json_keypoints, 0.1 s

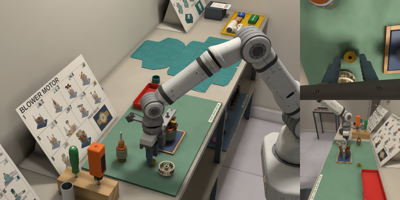R 586 181 44, 0 0 -100, -26 -97 0, 36. Camera 421 1345 1067, 12 -82 -55, -99 -14 0
{"arm": {"points": [585.9, 181.9, 164.3, 593.2, 208.4, 44.2, 578.7, 154.6, 44.4]}}

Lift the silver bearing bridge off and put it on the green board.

{"arm": {"points": [585.6, 179.4, 202.7, 592.4, 210.2, 82.6, 579.1, 147.8, 82.9]}}
